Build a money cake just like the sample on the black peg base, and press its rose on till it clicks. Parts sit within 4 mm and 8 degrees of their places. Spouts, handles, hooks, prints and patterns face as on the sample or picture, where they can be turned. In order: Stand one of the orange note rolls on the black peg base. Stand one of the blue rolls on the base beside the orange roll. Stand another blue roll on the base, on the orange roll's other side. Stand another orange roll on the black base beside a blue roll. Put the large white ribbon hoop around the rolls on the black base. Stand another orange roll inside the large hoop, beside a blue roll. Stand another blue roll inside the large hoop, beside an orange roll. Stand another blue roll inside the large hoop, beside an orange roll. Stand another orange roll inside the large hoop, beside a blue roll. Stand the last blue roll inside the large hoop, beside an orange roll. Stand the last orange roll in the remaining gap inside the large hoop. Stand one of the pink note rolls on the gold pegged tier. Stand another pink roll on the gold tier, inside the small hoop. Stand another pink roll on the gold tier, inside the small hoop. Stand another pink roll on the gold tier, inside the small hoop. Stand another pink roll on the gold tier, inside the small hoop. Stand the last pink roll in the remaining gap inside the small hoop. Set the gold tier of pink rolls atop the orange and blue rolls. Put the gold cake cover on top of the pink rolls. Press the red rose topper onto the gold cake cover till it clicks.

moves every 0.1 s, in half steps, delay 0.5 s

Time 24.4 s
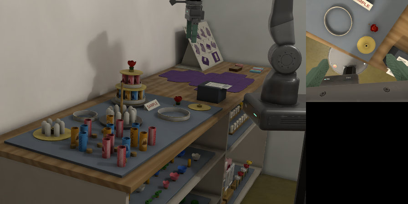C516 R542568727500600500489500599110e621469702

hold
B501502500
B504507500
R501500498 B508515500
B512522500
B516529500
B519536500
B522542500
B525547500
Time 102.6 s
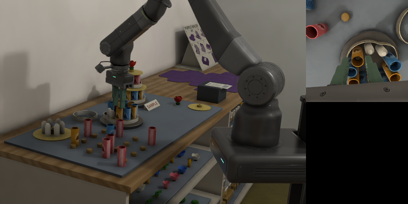C516 R474624661500600501431499573031e520498617

R494510412507466498500
R497506439504474500500
R499502470503486499500
hold
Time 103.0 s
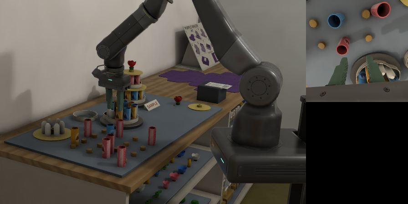C516 R471623637504600509411500546035e519493601

hold
hold
hold
R501516498
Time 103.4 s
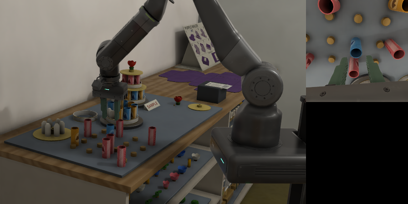C516 R470624624503599514404499528035e518493592

R501532496
R501536498
R503528499
R503516499
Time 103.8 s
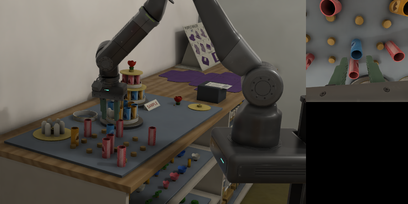C516 R470624623504599514404500528035e518493592

hold
hold
R502498501500500500486
hold
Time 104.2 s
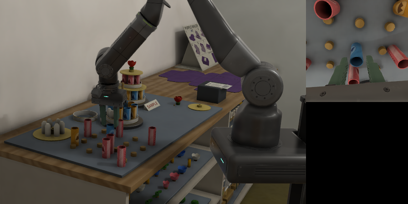C516 R469631623504599514404500528035e513497592

hold
hold
hold
hold
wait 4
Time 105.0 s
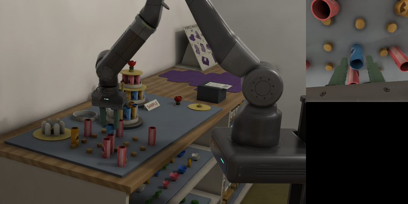C516 R470632623504599514404500528035e512497592

R503476499
R502450501500504500500
R501426515499524502500
R501414537500546500500
R498426570500566500500
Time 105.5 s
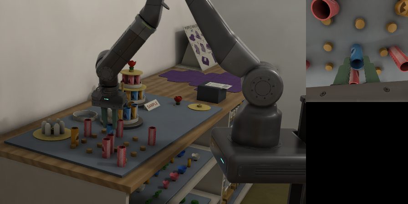C516 R470632623504599514404500528024e512497592

R497448595500580500500
R496466609500586500500
R497474612500588500500
R497480610500588500500
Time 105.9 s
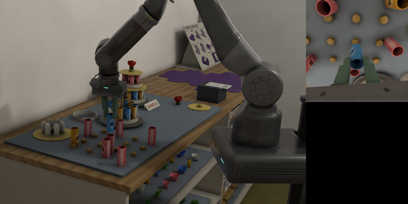C516 R469621626505599513408499539024e518492592

R499490600500582500500
R499510570502566501500
R499524538502546501500
R500518513500524500500
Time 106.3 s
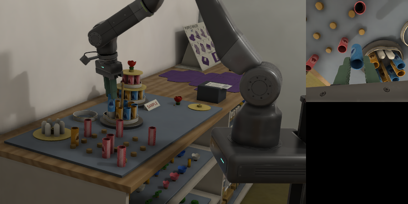C516 R468609649512599507454500589024e521493606

R503506503
R503498499502500501500
hold
hold
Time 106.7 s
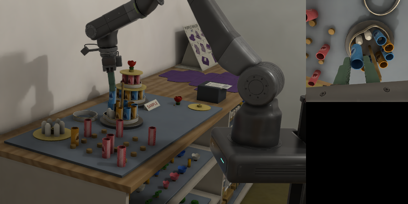C516 R467611665514599500502500600024e518500617

R503516499
R503534499
R503546499
R503548499
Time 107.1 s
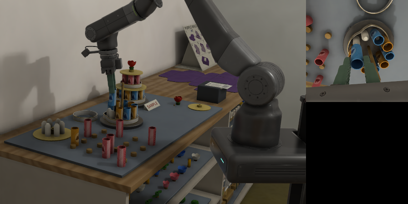C516 R467612666514599500506499600024e517500617

R503542499
R503534499
R503528499
R503524499500500500507
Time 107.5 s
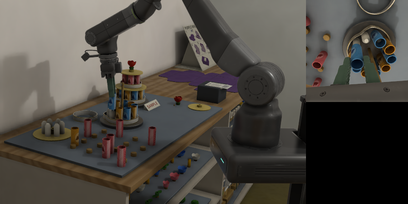C516 R467617666514599500506499600024e516502618

R501514498
hold
hold
hold
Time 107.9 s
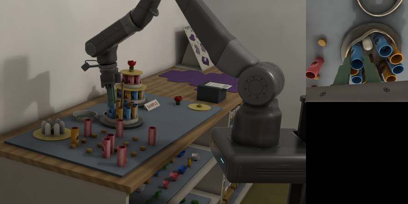C516 R467627666514599500505499600024e512507620

hold
R501476498
R498454493500498500504
R490446471500496496500
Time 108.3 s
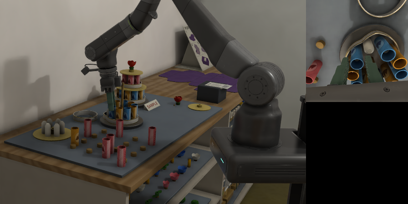C516 R467629666514599500505500600031e511509621

R479454447500494489500
R465476423500490483500
R456498405501488481500
R451512396501488481500
R453512397501488481500
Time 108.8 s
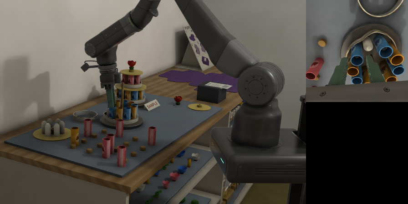C516 R467623665514599500505500600035e513505618

R455514398501488481500
R453514397501488481500
R453514397501488481500
R455514402502490484500
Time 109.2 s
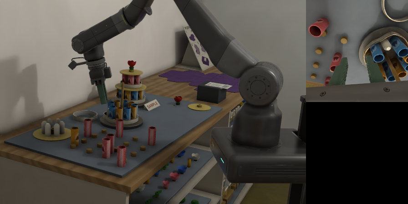C516 R460619650525597501498499600035e508506610

R465510423500492487500
R477506447501494492500
R491502473
hold
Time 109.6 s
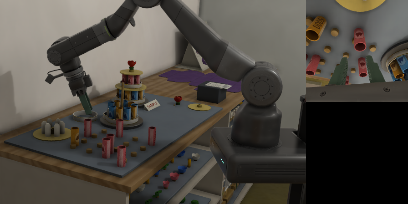C516 R448622625540592506488499599035e495518593

R502498501
hold
hold
hold
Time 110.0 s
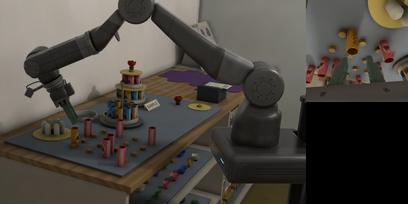C516 R441625610547588509482499598035e490525585

R502498501
R501498503
hold
hold
hold
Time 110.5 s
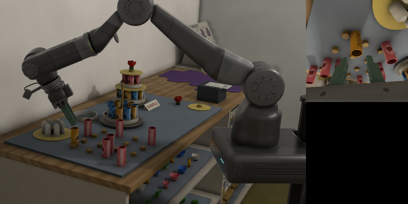C516 R441625610547588509482499598035e490525585

R501516496
R501530496
R501536496
R503530499500500500500
R502516501
